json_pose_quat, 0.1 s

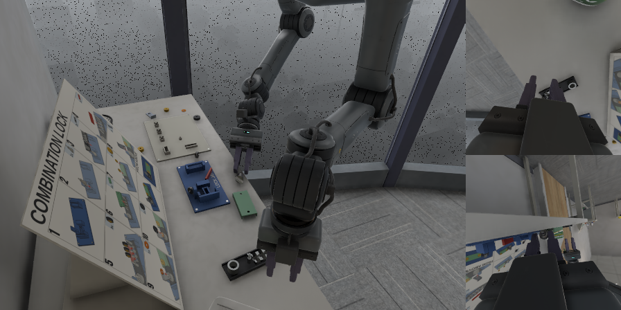R 201 56 22, 48 76 -44, -85 53 0, 20. L 282 427 96, 0 0 -100, 81 -59 0, 30. Base. Camera 494 698 595, -31 -74 -60, -93 37 2
{"right": {"position": [0.201, 0.056, 0.022], "rotation": [0.463, -0.412, 0.742, 0.255], "gripper": 0.020}, "left": {"position": [0.282, 0.427, 0.096], "rotation": [0.002, 0.891, 0.454, 0.000], "gripper": 0.030}, "base": [0.000, 0.000, 0.000]}

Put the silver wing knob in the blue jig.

{"right": {"position": [0.201, 0.055, 0.022], "rotation": [0.460, -0.410, 0.744, 0.257], "gripper": 0.000}}
